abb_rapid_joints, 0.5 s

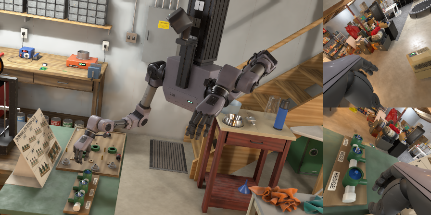R joints -4 14 106 18 -64 -6, 459 -321 98, 0 1 -100, 99 16 0, 25, tips 15 27 124, 22 67 125, 5 67 125, -11 40 66, -27 37 59. L joints -23 143 74 -26 44 166, 592 425 634, 0 0 -100, -100 0 0, 96, tips 15 12 123, 26 -105 124, 5 -106 125, -16 -106 122, -40 -102 103. Torso joints 792. Base. Camera 1642 995 1148, -76 -54 -36, -62 77 16
T_ROB_R: MoveAbsJ [-4.3,13.8,105.5,18.1,-63.9,-6.0], vmax, fine, tool0;
T_ROB_R: g_MoveTo 25.0;
T_ROB_R: Set_thumb [15.1,26.8,124.0];
T_ROB_R: Set_index [22.2,66.8,125.4];
T_ROB_R: Set_middle [5.0,66.7,125.3];
T_ROB_R: Set_ring [-11.3,39.9,65.9];
T_ROB_R: Set_little [-27.0,37.4,59.5];
T_ROB_L: MoveAbsJ [-22.8,142.9,73.6,-25.6,44.2,165.8], vmax, fine, tool0;
T_ROB_L: g_MoveTo 96.0;
T_ROB_L: Set_thumb [15.0,12.0,123.1];
T_ROB_L: Set_index [25.9,-105.4,124.4];
T_ROB_L: Set_middle [5.0,-106.2,125.3];
T_ROB_L: Set_ring [-16.1,-106.4,121.7];
T_ROB_L: Set_little [-39.7,-102.0,103.2];
Set_torso [791.7];
Set_base [0.0,0.0,0.0];

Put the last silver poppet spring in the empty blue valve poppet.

T_ROB_R: MoveAbsJ [-19.2,24.3,108.0,-2.1,-59.3,45.2], vmax, fine, tool0;
T_ROB_R: g_MoveTo 25.1;
T_ROB_R: Set_thumb [15.5,26.6,124.0];
T_ROB_R: Set_index [22.3,66.8,125.4];
T_ROB_R: Set_middle [5.0,66.5,125.3];
T_ROB_R: Set_ring [-11.4,39.9,66.0];
T_ROB_R: Set_little [-27.3,37.3,58.9];
T_ROB_L: MoveAbsJ [-22.8,142.9,73.6,-25.7,44.2,165.9], vmax, fine, tool0;
Set_base [0.0,0.2,0.0];
